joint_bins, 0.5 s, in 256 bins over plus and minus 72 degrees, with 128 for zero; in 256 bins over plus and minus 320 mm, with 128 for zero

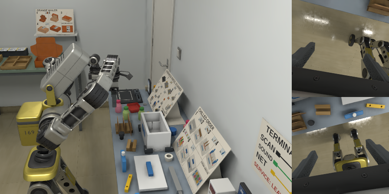R joints 136 11 -95 86 -45 97 -104, 341 11 371, 0 0 -100, 0 -100 0, 110. L joints 52 115 -36 121 113 -98 14, 247 443 239, 0 0 -100, 0 -100 0, 110. Torso joints 424. Base. Camera 280 -1299 1019, 16 89 -44, 99 -16 3

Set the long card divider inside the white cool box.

128 128 128 128 128 128 128 255 128 129 119 126 124 135 123 255 128 128 128 128
